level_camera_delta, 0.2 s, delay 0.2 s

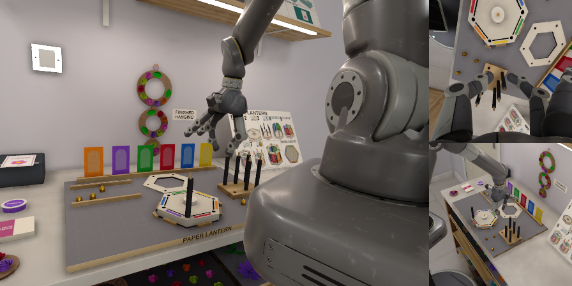R 42 171 740, -4 100 3, -77 -5 63, 27, tips 0 -26 176, 30 125 157, 0 24 178, -30 125 157. Base. Camera 351, 2 21 98, 100 -10 0

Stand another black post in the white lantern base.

R524503556501499500501t500500500i500499500m500500500r500499500
